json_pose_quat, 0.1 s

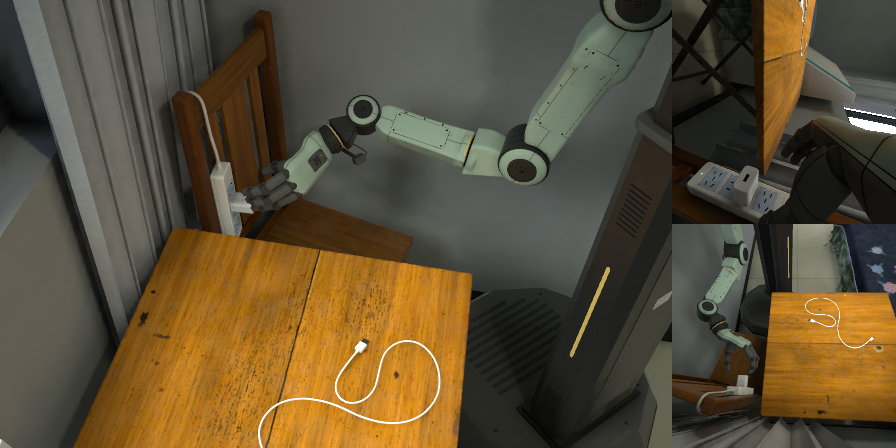R 490 482 725, 61 62 -49, -71 71 2, 84, tips 19 5 149, 27 108 150, 5 107 150, -16 108 145. Camera -573 1049 1888, 56 -40 -73, -56 -83 2
{"arm": {"position": [0.490, 0.482, 0.725], "rotation": [0.463, -0.326, 0.799, 0.201], "gripper": 0.084, "thumb": [0.019, 0.005, 0.149], "index": [0.027, 0.108, 0.150], "middle": [0.005, 0.107, 0.150], "ring": [-0.016, 0.108, 0.145]}}

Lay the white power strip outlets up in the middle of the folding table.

{"arm": {"position": [0.493, 0.486, 0.721], "thumb": [0.019, 0.006, 0.149], "index": [0.027, 0.107, 0.150], "middle": [0.005, 0.108, 0.150]}}
